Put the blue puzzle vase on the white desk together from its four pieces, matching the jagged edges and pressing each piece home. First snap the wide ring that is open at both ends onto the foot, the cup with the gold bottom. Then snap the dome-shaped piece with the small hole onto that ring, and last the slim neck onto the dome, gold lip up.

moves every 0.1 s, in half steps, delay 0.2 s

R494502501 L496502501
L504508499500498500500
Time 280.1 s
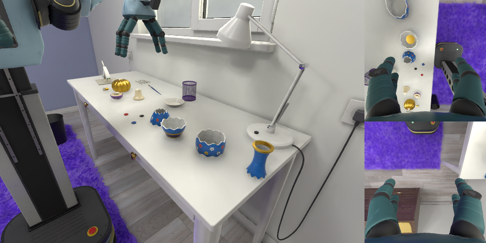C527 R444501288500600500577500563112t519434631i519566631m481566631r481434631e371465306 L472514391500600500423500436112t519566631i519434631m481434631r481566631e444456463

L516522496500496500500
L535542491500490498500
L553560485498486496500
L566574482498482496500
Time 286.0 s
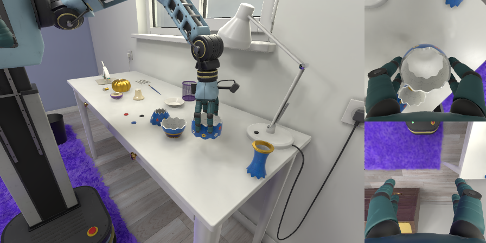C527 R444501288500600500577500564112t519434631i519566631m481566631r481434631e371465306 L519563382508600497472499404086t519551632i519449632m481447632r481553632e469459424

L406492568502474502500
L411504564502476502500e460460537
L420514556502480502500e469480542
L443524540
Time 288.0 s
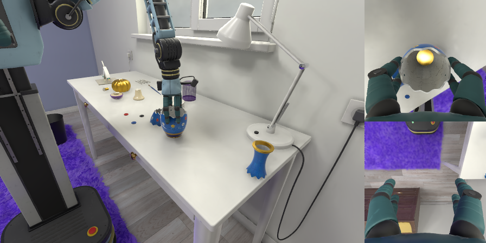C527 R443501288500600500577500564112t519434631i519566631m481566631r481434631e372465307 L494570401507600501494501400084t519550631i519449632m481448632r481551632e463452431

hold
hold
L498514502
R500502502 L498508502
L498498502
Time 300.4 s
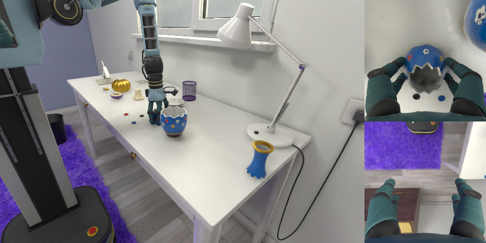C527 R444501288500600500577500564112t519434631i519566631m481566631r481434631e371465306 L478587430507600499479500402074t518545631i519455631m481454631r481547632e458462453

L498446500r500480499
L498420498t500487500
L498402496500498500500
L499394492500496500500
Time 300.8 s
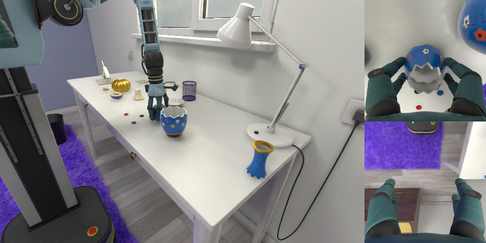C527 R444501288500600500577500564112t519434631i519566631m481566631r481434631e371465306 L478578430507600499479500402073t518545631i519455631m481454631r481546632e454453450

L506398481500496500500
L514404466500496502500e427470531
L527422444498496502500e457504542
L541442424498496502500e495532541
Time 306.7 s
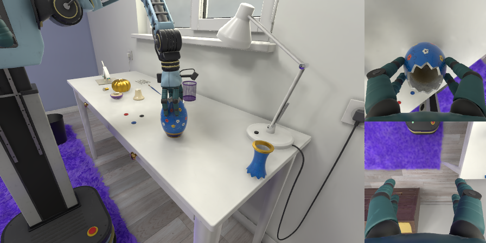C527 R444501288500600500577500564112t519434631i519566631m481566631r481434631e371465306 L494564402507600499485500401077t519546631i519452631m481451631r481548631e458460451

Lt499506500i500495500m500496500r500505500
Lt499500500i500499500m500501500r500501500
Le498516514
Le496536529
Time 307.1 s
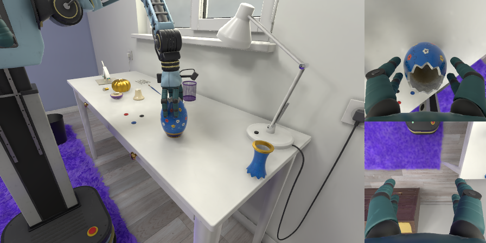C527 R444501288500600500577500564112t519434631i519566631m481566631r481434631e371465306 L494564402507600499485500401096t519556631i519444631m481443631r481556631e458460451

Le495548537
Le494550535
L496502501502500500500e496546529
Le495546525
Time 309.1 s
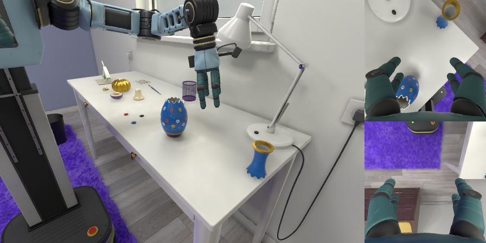C527 R444501288500600500577500564112t519434631i519566631m481566631r481434631e371465306 L527544373522597494478499402094t518555631i519445631m481445631r481556631e471504436

L581512421497508480500
L577524424497506480500
L568544433495506480500
L549564454495506480500
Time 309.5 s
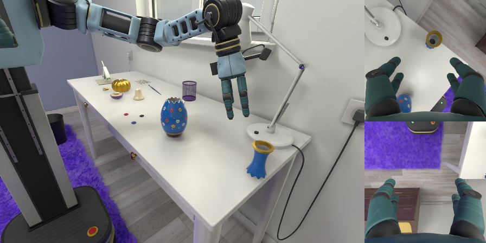C527 R444501288500600500577500564112t519434631i519566631m481566631r481434631e371465306 L542545359531595491473499404094t518555631i519445631m481445631r481556631e474507417

L529572472496506482500
L511562489496504486500
L501544496497504490500
L498524500499502494500
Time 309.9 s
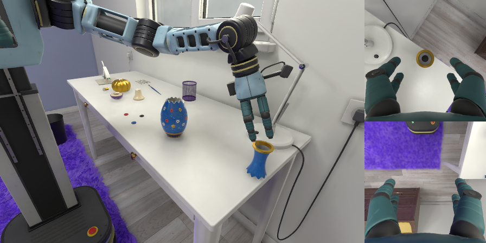C527 R444501288500600500577500564112t519434631i519566631m481566631r481434631e371465306 L551556350539591487470500405094t518555631i519445631m481445631r481556631e473510409

hold
hold
hold
L496512501t500496501i500503500m500502500r500497500
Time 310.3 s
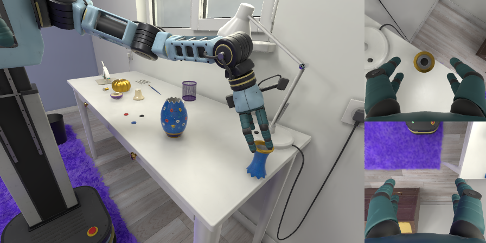C527 R444501288500600500577500564112t519434631i519566631m481566631r481434631e371465306 L552560350541590487469500405094t518555631i519445631m481445631r481556631e472512410

L496524502t500487501i500512500m500511500r500489500
L496544502t500488500r500489500
L498558502t500490500i500511500m500511500r500489500
L496568501t500499500i500504500m500504500r500496500
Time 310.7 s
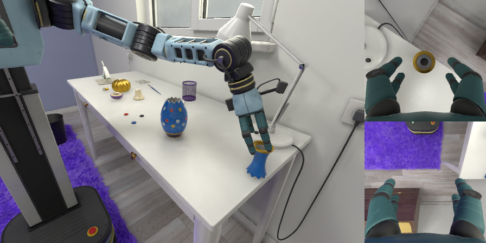C527 R444501288500600500577500564112t519434631i519566631m481566631r481434631e371465306 L552564350542590487469500405077t518545632i519453631m481452632r481548631e472513409

L498570502500500498500t500491499i500515499m500514499r500485499
L496568502t500497500i500504500m500504500r500496500
L496562502t500489499i500516499m500516499r500484499
L496548501t500503500i500495500m500496500r500504500
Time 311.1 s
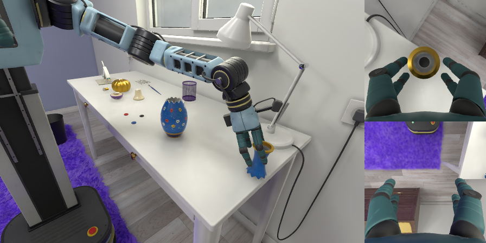C527 R444501288500600500577500564112t519434631i519566631m481566631r481434631e371465306 L552576351542590487469500405058t518538631i519463631m481463631r481537631e470516406

L496532501i500495500
L496516501
hold
Li500498500
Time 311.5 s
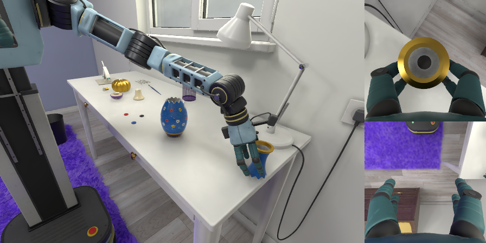C527 R444501288500600500577500564112t519434631i519566631m481566631r481434631e371465306 L552583351542590487469500405063t518540631i519461631m481461631r481539631e469518403

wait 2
Lt500488500i500512500m500512500r500488500
hold
Lt500488500i500512500m500512500r500488500
Lt500490500i500512500m500512500r500488500
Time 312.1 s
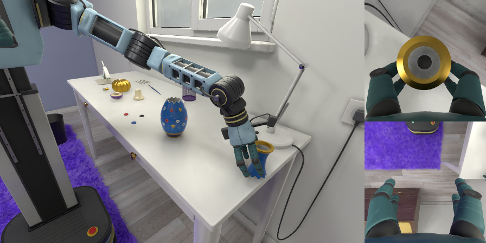C527 R444501288500600500577500564112t519434631i519566631m481566631r481434631e371465306 L552584351542590487469500405050t518532631i519466631m481466631r481534631e469518403

Lt500497499i500505499m500505499r500495499
Lt500496500i500504500m500505500r500496500
Lt500497500i500505499m500505499r500495499
Lt500492498i500511497m500511497r500489497
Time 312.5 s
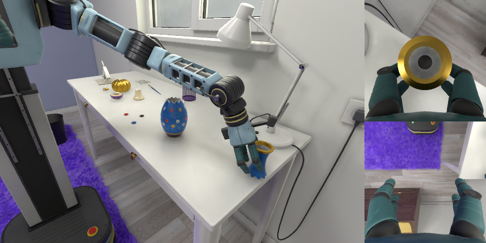C527 R444501288500600500577500564112t519434631i519566631m481566631r481434631e371465306 L552584351542590487469500405035t518525631i519475631m481475631r481525631e469518403

Lt500489497i500517495m500516495r500484495
Li500517495
L498490500t500488497i500519495m500510497r500490497
L498472500t500489497i500517495m500504499r500496499
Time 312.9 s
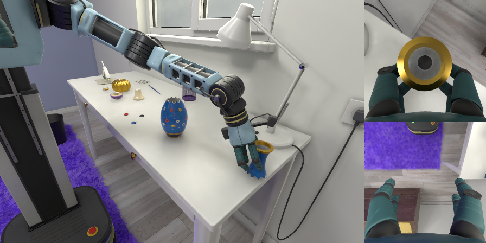C527 R444501288500600500577500564112t519434631i519566631m481566631r481434631e371465306 L552584351542590487469500405030t518523631i519476631m481488627r481512627e469518403

L496446501t500491498i500513496m500498501r500502501
L496420502500502500500t500494499i500510498m500494503r500506503
L496400502500504500500t500495499i500508498m500492503r500508503
L496388502500510500500t500496500i500506499m500492503r500508503
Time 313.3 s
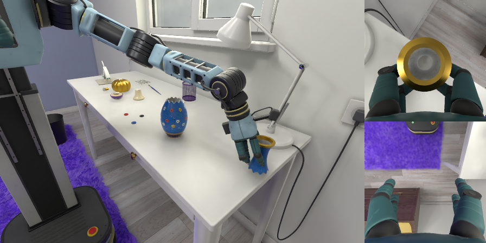C527 R444501288500600500577500564112t519434631i519566631m481566631r481434631e371465306 L552575351542590486469500405031t518523631i519476631m481490627r481510627e470516407

L496384502500512500500t500497500i500505499m500493502r500507502
L493382505500514500500m500495501
L484386514500514502500t500497499i500504499m500496501r500504501
L467394526500516502500t500498499e508474543
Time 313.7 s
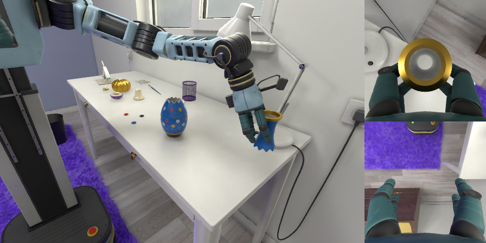C527 R444501288500600500577500564112t519434631i519566631m481566631r481434631e371465306 L552555351542589484463500407032t518524632i519476631m481482630r481518630e473510413

L451410545500516500500i500503499m500498500r500502500
L433434561500514500500t500497499i500506499m500500499r500500499
L421460575500514502500t500494498i500510497m500505498r500495498
L413480580500514502500t500491498i500515496m500510497r500490497
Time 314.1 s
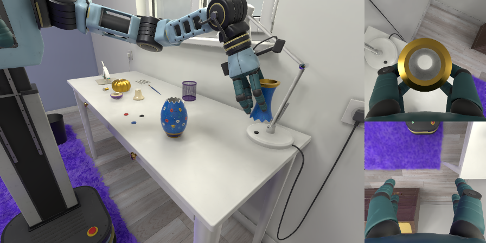C527 R444501288500600500577500564112t519434631i519566631m481566631r481434631e371465306 L546539356541589480455500411032t518524631i519475631m481480631r481521631e474506421

L409490580500516502500t500489497i500517495m500512497r500488497
L409494580501516504500t500489497i500517494m500509497r500491497
L407496580501516504500t500491497i500514495m500503499r500497499
L407496580501516504500t500493498i500511497m500496501r500504501
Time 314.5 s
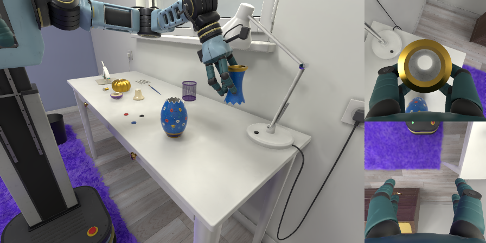C527 R444501288499600500577500564112t519434631i519566631m481566631r481434631e371465306 L529535372539589476446501416030t518523631i519476631m481490627r481510627e467493450

L407496580501514504500t500495499i500508498m500493503r500507503e418378567
L408498582501514504500t500496500i500507499m500492503r500508503
L410498582499514504500t500497500i500506499m500493502r500507502
L410498584501514504500i500505499m500495501r500505501
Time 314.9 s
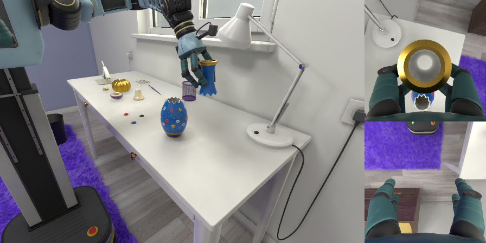C527 R444501288500600500577500563112t519434631i519566631m481566631r481434631e371465306 L513534385536589473439501421031t518523631i519476631m481486629r481515629e452469463

L413500580501512504500t500497499i500504499m500496501r500504501
L419504573t500498499m500497501
L435510557t500497499i500505499m500499500r500501500
L454514538t500495499i500509498m500503499r500497499
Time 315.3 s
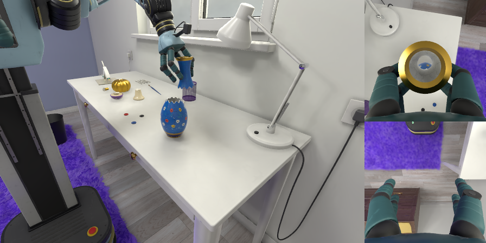C527 R444501288500600500577500564112t519434631i519566631m481566631r481434631e371465306 L497534400534589470433501426032t518524631i519475631m481481630r481520630e432458471

L474516521t500492498i500513497m500507498r500493498
Lt500491498i500514496m500509498r500491498
Li500513496m500506498r500494498
Lt500493498i500510497m500501500r500499500
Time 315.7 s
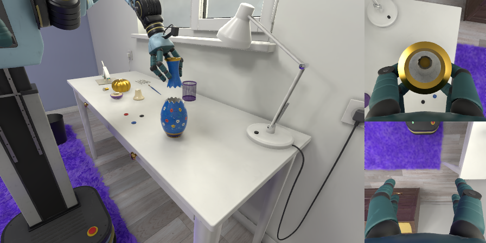C527 R444501288500600500577500564112t519434631i519566631m481566631r481434631e372465306 L491536405533590470433500426031t518523631i519476631m481485629r481515629e425457472

Lt500495499i500508498m500496501r500504501
Lt500496499i500506498m500494501r500506501
L498506500500504500500t500492498i500514496m500501499r500499499
L502516498500514500500t500485495i500525491m500514494r500486494
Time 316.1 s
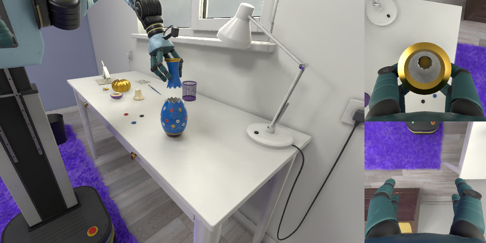C527 R444501288500600500577500564112t519434631i519566631m481566631r481434631e371465306 L491536405533590470433500426031t518523631i519476631m481485629r481515629e425457472

L504526498502524500500t500477490i500535483m500526487r500475487
L504534498504530501500t500476490i500536482r500477488
L504536498502526502500m500516491r500484491
L500538498t500478492i500534484m500513493r500486493
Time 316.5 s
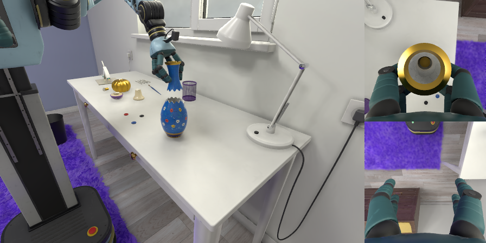C527 R444501288500600500577500564112t519434631i519566631m481566631r481434631e371465306 L492540404528590468424500435029t518522630i519477631m481495625r481506625e429459473

L498536498t500479492i500533485m500512494r500488494
L496530501t500480493i500532486m500511495r500489495
L496522501t500481493i500531487m500510495r500490495
L496520502i500530487r500491495
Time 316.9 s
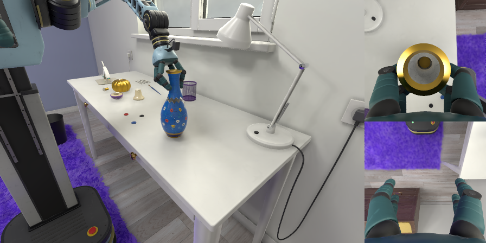C527 R444501288500600500577500564112t519434631i519566631m481566631r481434631e371465306 L493546404525591466420500440029t518522630i519477631m481495626r481506626e432461472

L498520502t500482494i500529488m500509496r500491496
L498522500m500508496r500492496
L496522501502500500500t500483494i500528489
L496526501
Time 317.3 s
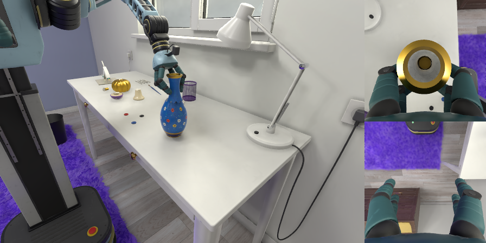C527 R444501288500600500577500564112t519434631i519566631m481566631r481434631e371465306 L493549404526590466420500440029t518522630i519477631m481494626r481506626e434462472

L496526501i500527489m500507496r500493496
Li500528489m500508496r500492496
L496524502t500482494i500530488m500510495r500490495
Lt500481493i500532487m500512494r500488494
